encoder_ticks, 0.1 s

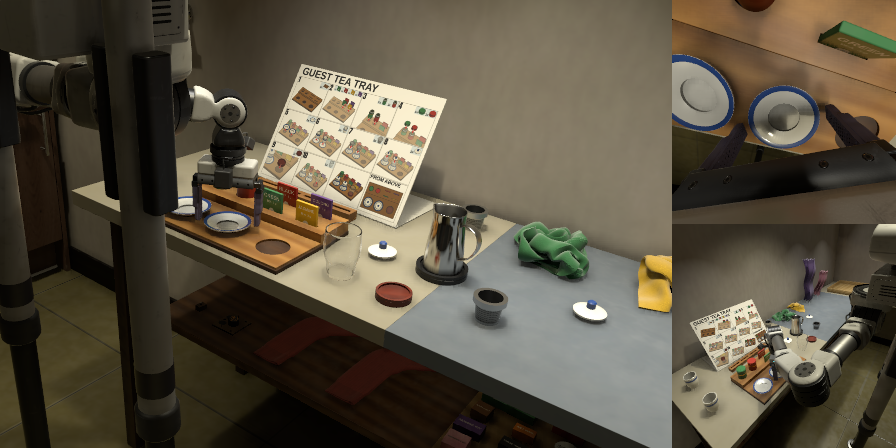R joints -90 85 105 129 103 82 -70, 565 156 41, -1 0 -100, 50 -87 0, 110. Torso joints 683. Base. Camera -326 -719 611, 75 51 -42, 59 -80 7
1020,3018,3240,3512,3216,2979,1252,110,683,0,0,2048

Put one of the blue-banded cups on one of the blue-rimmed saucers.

1019,3042,3178,3492,3176,3001,1273,110,683,0,0,2048
